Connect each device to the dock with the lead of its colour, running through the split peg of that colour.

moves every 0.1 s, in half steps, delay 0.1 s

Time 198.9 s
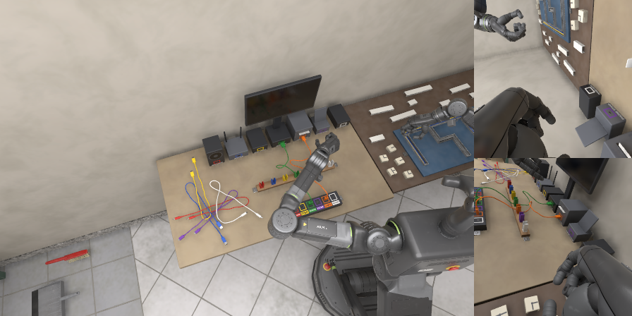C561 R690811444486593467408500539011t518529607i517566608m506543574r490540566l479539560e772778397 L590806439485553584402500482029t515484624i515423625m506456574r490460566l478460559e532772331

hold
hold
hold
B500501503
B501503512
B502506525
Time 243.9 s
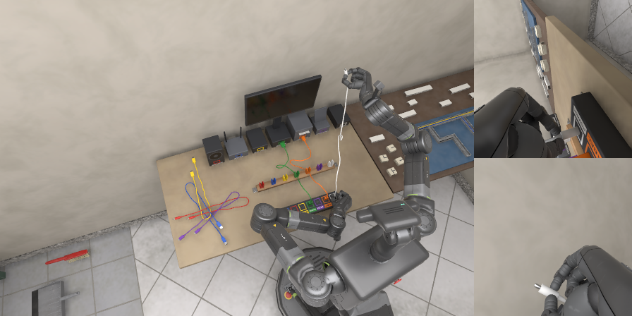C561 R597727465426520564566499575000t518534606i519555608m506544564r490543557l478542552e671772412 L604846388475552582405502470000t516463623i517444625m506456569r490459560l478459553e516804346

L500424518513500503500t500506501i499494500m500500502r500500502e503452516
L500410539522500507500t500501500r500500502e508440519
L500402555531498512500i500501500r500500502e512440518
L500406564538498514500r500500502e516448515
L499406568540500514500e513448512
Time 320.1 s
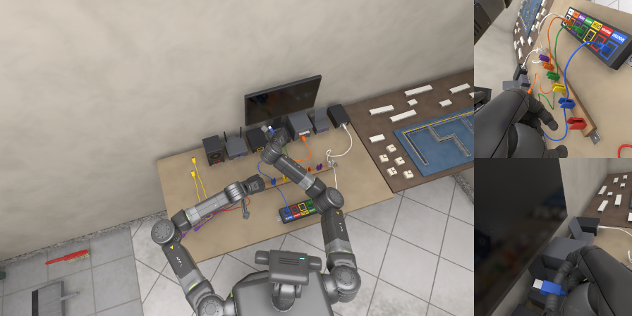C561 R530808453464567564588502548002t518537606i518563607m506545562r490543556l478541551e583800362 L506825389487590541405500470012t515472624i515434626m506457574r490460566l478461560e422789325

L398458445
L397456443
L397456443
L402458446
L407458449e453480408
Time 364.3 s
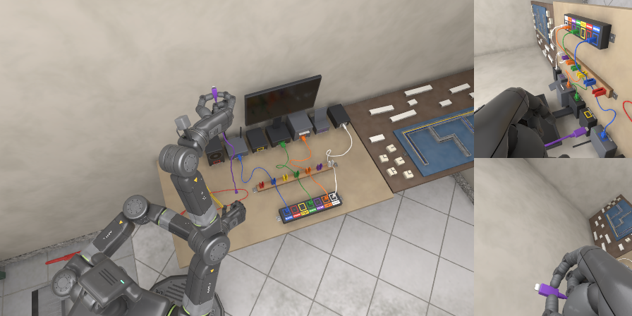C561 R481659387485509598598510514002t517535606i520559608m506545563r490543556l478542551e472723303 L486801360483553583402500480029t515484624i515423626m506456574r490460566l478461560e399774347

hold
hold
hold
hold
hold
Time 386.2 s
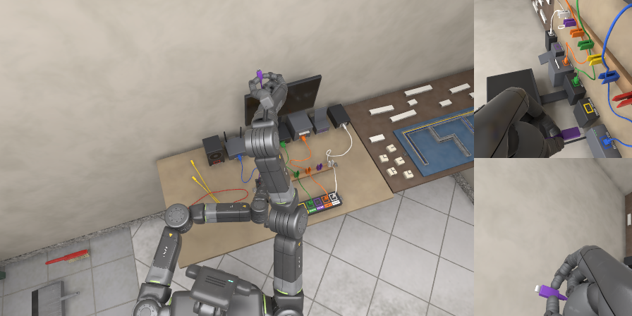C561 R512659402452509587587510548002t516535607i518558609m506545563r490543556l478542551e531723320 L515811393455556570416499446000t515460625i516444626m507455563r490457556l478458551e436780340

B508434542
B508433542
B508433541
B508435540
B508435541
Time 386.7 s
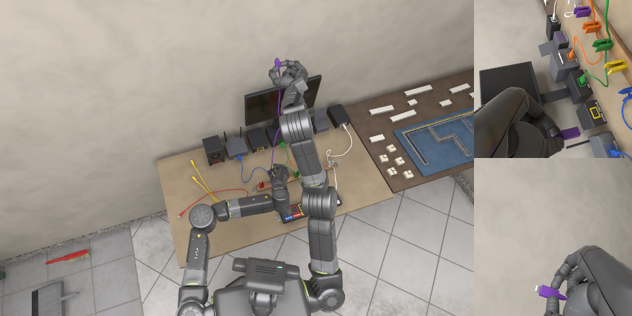C561 R524659413439509579579510560002t516535607i518558609m506545563r490543556l478542551e555723334 L529811404445556562425499434000t515460625i516444626m507455563r490457556l478458551e459780339

B507438539
B507438538
B507440537
B506444535
B506447533
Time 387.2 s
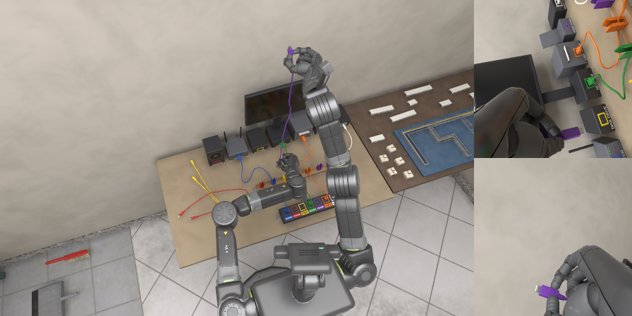C561 R534659424428509569569511571002t515535607i518558609m506545563r490543556l478542551e576723350 L539811416436556553436499424000t515460625i516444626m507455563r490457556l478458551e479780341

B506449532
B505452530
B504457527
B504461525
B504464522
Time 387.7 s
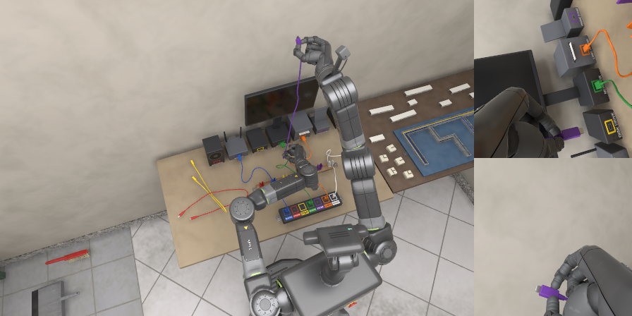C561 R540659433421509560561511578002t515535607i518558609m506545563r490543556l478542551e590723365 L546811426431556546444499417000t515460625i516444626m507455563r490457556l478458551e495780345

B503468519
B502473516
B502478514
B502483511
B501488508
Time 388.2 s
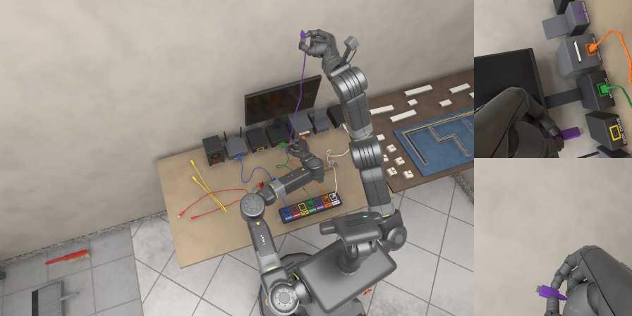C561 R543659439417509555556511582002t515535607i518558609m506545563r490543556l478542551e598723375 L550811432428556541450499413000t515460625i516444626m507455563r490457556l478458551e505780349

B500493505
hold
hold
hold
hold
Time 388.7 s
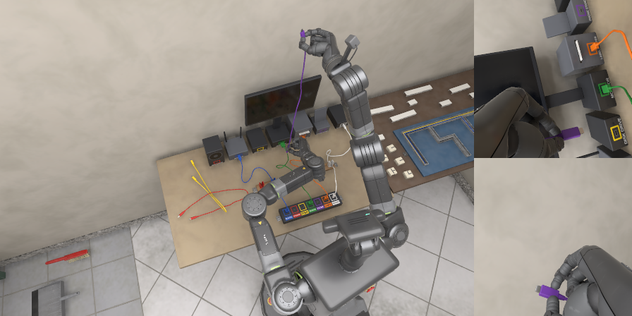C561 R543659439416509554555510583002t515535607i518558609m506545563r490543556l478542551e600723377 L550811433428556540451499413000t515460625i516444626m507455563r490457556l478458551e507780349

hold
hold
hold
hold
hold
hold
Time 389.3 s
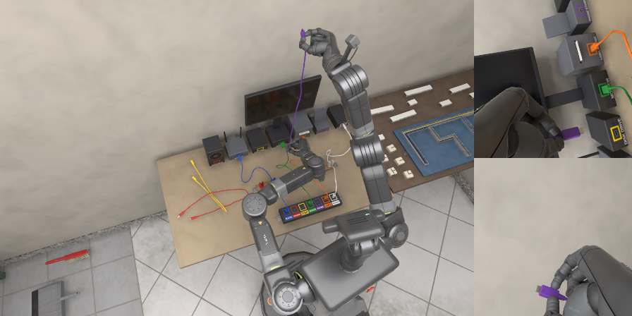C561 R543659439416509554555510583002t515535607i518558609m506545563r490543556l478542551e600723377 L550811433428556540451499413000t515460625i516444626m507455563r490457556l478458551e507780349

R515514503500502498500 L513502477502508500500
R532532514500506498500t502513494i503485490 L529508453502516500500
R548552524497508497500t502511494i503486490 L544516431502524500500t502482493i503517493
R559564528497508497500t502510495i503487491 L553520417504528499500
R566572531497510497500t501509496i501488492 L559522405503532497500e475512489
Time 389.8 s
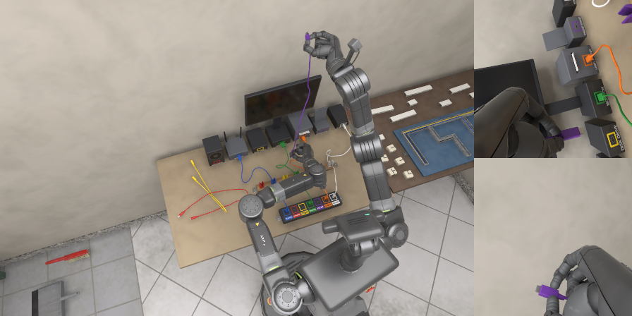C561 R549665442419511557558510581002t516535607i519558609m506545563r490543556l478542551e604730386 L555813425432556548442501419000t515460625i516444626m507455563r490457556l478458551e503782348

R568572532497510495500i502489492 L561520403503532497500e479516490
R568572532497510495500t501509496 L560520401504532499500e486544491
R567574532497510495500 L560524401502534500500e494558491
R567576532497512495500i502490493 L559524405502534498500e500568490
R564572531497510495500t501508496 L556526410503530497500e505576487
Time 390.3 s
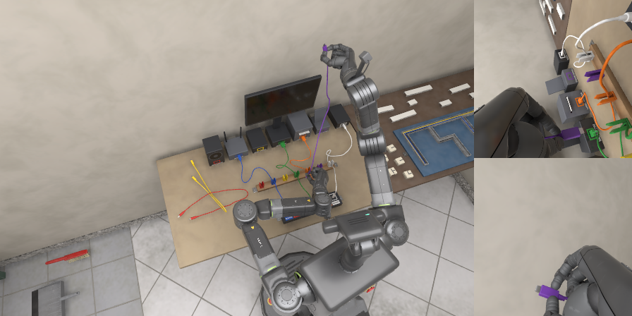C561 R568686452425515564566510575002t516534607i518558608m506545563r490543556l478542551e617748401 L572819400451555568420504440000t515460625i516444626m507455563r490457556l478458551e498791345

R555576527497510495500 L550540419504526499500e511602477
R543574519497508497500 L540552438504522499500e510596471
R527572510 L524566458502514500500e504574472
R511562504 L510568479500508500500e499546478
R502550500 L504564491e498534482
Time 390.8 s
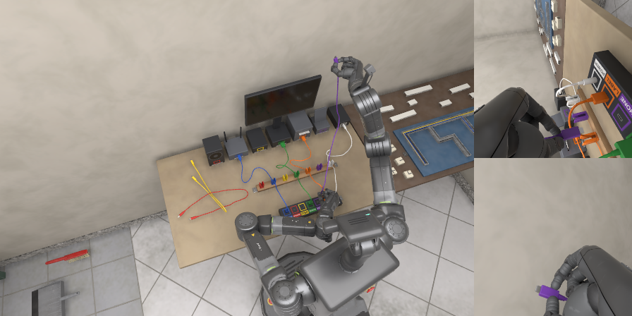C561 R582706459431519569572509569003t516534606i518558608m506545563r490543556l478542551e630766407 L585831383468553579409507459000t515460625i516444626m507455563r490457556l478458551e500813339

R500536498 L499554496e499526484
R499518496 L499530496e500514492
hold
R499498496
hold
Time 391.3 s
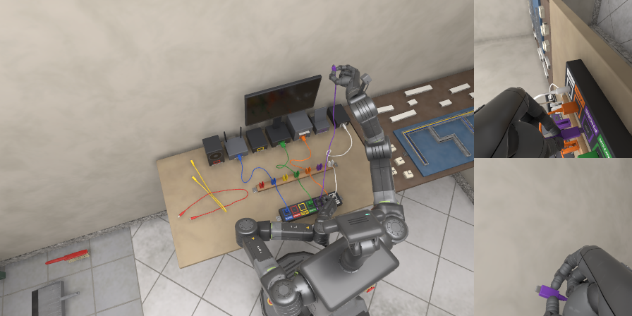C561 R582715459430519569572509569003t516534606i518558608m506545563r490543556l478542551e633773408 L585843382469553579408506460000t515460625i516444626m507455563r490457556l478458551e499819336

L500498498
hold
R498498498
hold
hold
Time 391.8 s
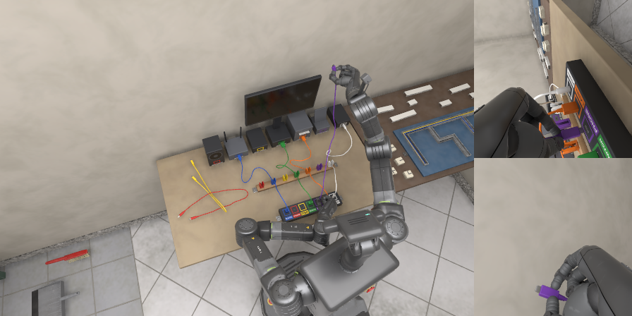C561 R582715459430520569572509569003t516534606i518558608m506545563r490543556l478542551e633773408 L585842382470553579408506460000t515460625i516444626m507455563r490457556l478458551e499819336

hold
hold
L500502498508498500500
L500506498513496501500
L501510496508498500500
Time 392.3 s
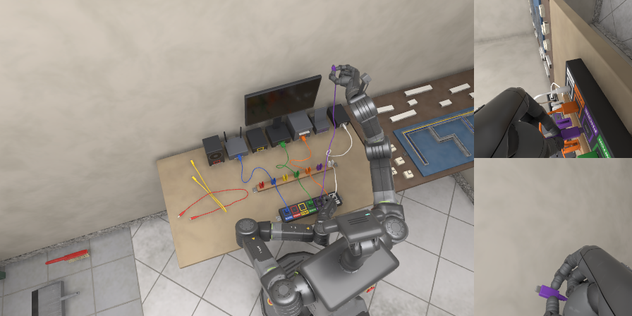C561 R582715460430520569572509569003t516534606i518558608m506545563r490543556l478542551e633773408 L585843382469551580409507460000t515460625i516444626m507455563r490457556l478458551e500819336

L501510496504500499500
R500496498 L500510498
L498510498
L498508498
hold
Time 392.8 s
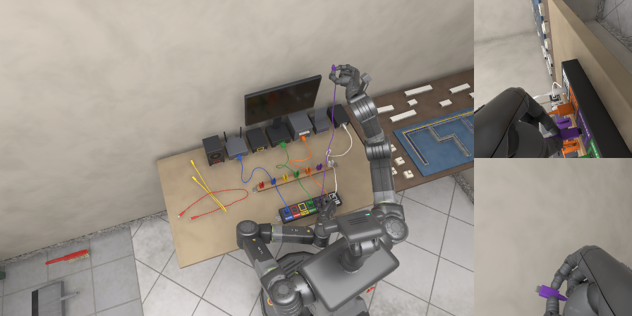C561 R582715460430520569572509569003t516534606i518558608m506545563r490543556l478542551e633773408 L586845382469548582409509460000t513459624i516444626m507455563r490457556l478458551e500822335

hold
hold
L497506497t504481492i504520492
L495510495t504479491i504521491
L495512495i504522491
L495512495
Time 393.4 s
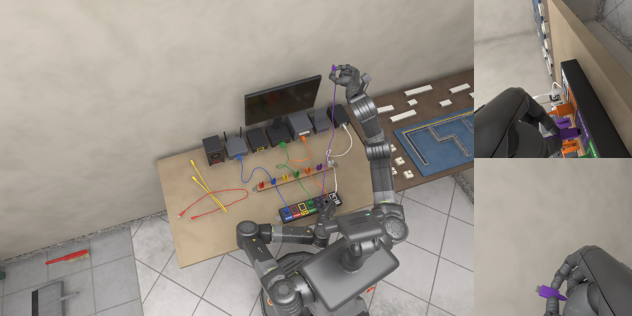C561 R582715460430520569572509569003t516534606i518558608m506545563r490543556l478542551e633773408 L585845382469548582409509460000t512459624i516443626m507455563r490457556l478458551e500822334

L495512497t505479492
hold
hold
hold
hold
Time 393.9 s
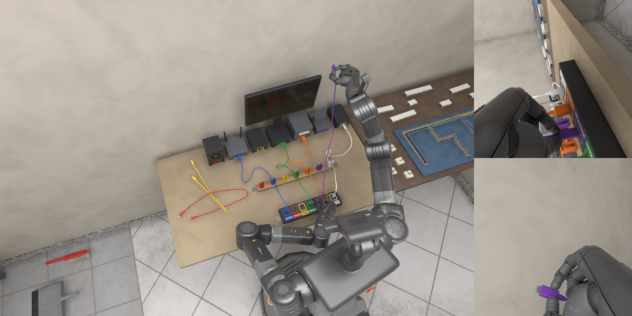C561 R582715460430520569572509569003t516534606i518558608m506545563r490543556l478542551e633773408 L585846381469548582409510460000t512457624i516442626m507455563r490457556l478458551e500823334

hold
L495510497i504525489
L495512495
hold
L495512497
hold
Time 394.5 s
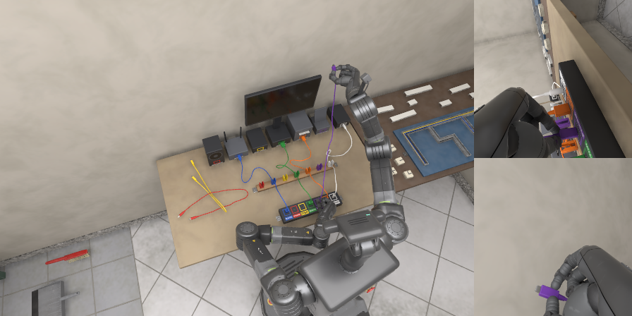C561 R582715460430520569572509569003t516534606i518558608m506545563r490543556l478542551e633773408 L585846381469548582409510460000t512457624i516442626m507455563r490457556l478458551e500823334

hold
hold
L497502497498500500500t505482493i504522491r500500501
L500492498500500500500t504496497i501510495m500501504r500500503l500500502
L500490498t503511500i500495499m500503506r500502508l501503505
L500490498t502515500i499490499m500501506r500501506l501502504
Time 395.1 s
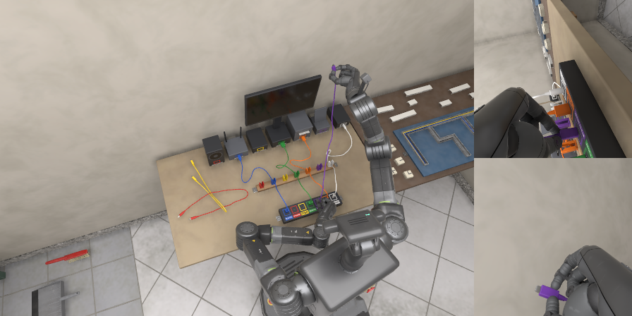C561 R582715460430520569572509569003t516534606i518558608m506545563r490543556l478542551e633773408 L585846381469548582409510460000t513459624i516443626m507455564r490458557l478459552e500823334

L499476496t501515500i499487500r500501503l500501503e500484510
L500456500t500509500i499492500m500500502r500500502l500500502e501474516
L501434512503502503500t500502500i500498500m500500502r500500502e503460524
L502420526508506508500m500500502l501500502e504454526
L504414544511508514500m500500502r500500502e503460524
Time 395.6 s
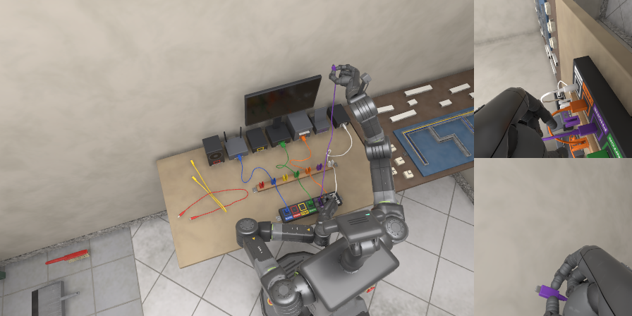C561 R582715460430520569572509569003t516534606i518558608m506545563r490543556l478542551e633773408 L586837382469547583409509460015t515475624i515432625m507457571r490459564l478461557e500818337

L504414556514510517500m499500502l500500502e504444526
L505414562516510517500m499500502r500501501e500428529
L506414564518510518500l500500501e500422527
L505422560516510517500m500499501e500430520
Ri502491494 L504424556514510515500
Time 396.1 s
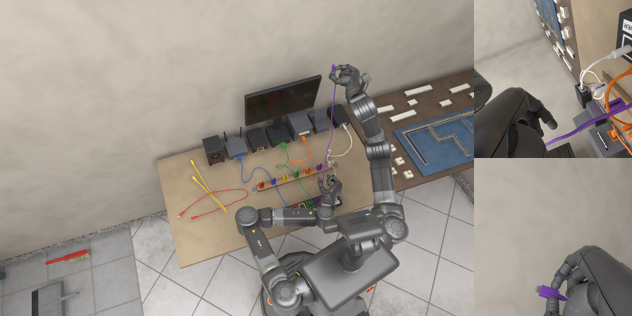C561 R582715460430520569572509569003t516534606i518558608m506545563r490543556l478542551e633773408 L587815398470531590405500469014t515474624i515432625m506457573r490460566l478461559e501802344

L501440543511508512500
L501454531510506510500
L501474514
L501488504502502502500
hold
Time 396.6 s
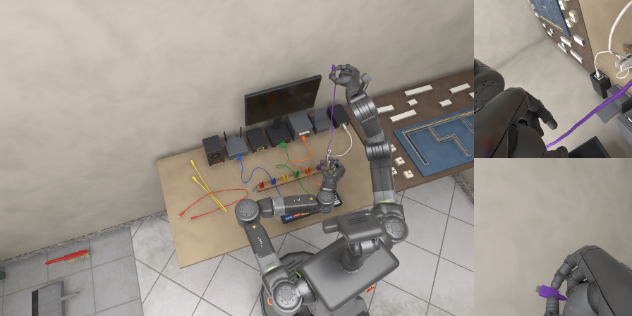C561 R582715460431520569572509569002t516534606i518558608m506545563r490543556l478542551e633773408 L588800409473519594404492474014t515474624i515432625m506456574r490460566l478461559e501789347

L497500497
hold
hold
hold
L499500496
hold
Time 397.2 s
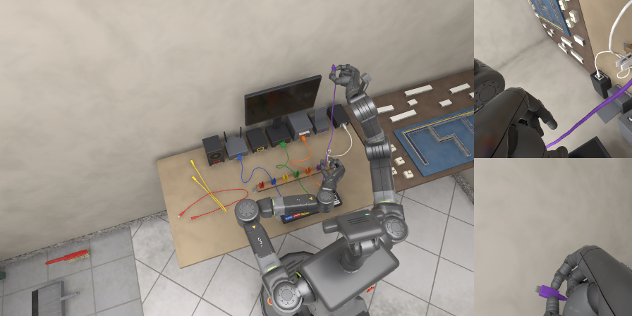C561 R582715460430520569572509569002t516534606i518558608m506545563r490543556l478542551e633773408 L588800409474519595404492475014t515474624i515432625m506456574r490460566l478461559e501790346

L499498496
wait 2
L497496495t500496500i500503500
L494494493
L495494495t500496500i500503500
L497496497t500496500i500503500
Li500503500
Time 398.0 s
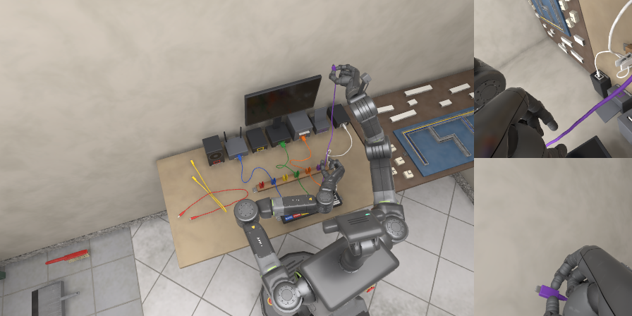C561 R582715460430520569572509569002t516534606i518558608m506545563r490543556l478542551e633773408 L587800409474519595404492475009t515470624i516435625m506456574r490460566l478461559e500789346

Lt500496500i500504500
Lt500496500i500504500
Li500504500
Lt499496500i500504500
Lt499496500i500504500
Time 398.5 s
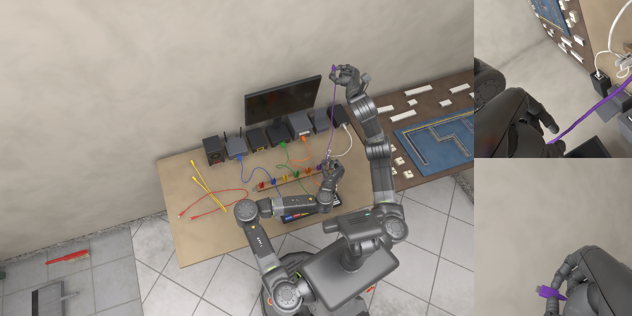C561 R582715460430520569572509569002t516534606i518558608m506545563r490543556l478542551e633773408 L587800409474519595404492475001t516464624i516440625m506456574r490460566l478461559e500789346

Lt500496500i501504500
Lt500496500i500504500
Lt500496500i500505500
Lt500495500i501505500
Lt500493500i501506499
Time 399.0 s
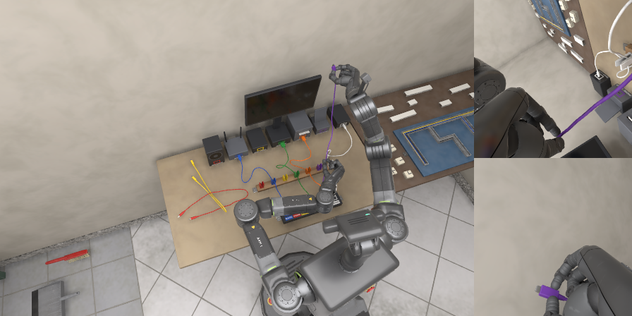C561 R582715460430520569572509569002t516534606i518558608m506545563r490543556l478542551e633773408 L587800409474519595404492475000t515461625i516445626m506456574r490460566l478461559e500789346

Li501507498
Lt500494498
L500496498t501486495i503516494m500500498r500500498l501500498
Lt502479492i504522491m500500497r500500497
Lt502476491i504523490m500500497l501500497
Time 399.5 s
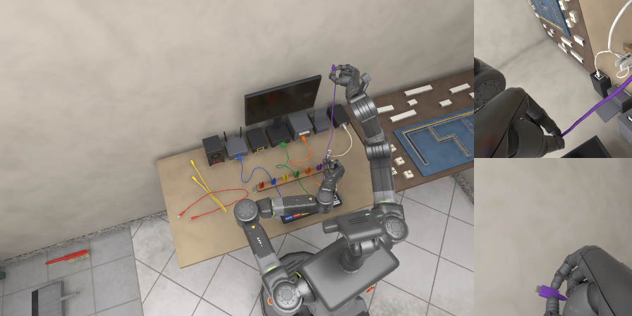C561 R582715460430520569572509569002t516534606i518558608m506545563r490543556l478542551e633773408 L587800409474519595404492475000t515460626i516446626m506456574r490460566l479461559e500789346

Rt502509496i502491495 Lm500500497r500500497
Lm500500497r500500497l501500498
R499508496500502498500 L502508500493500497500m500500497l500500498
R498526498 L504524507482498494500m500500497r500500497l500500498
R497548503497504497500e515528501 L508544517471498488500m500500497l500500498
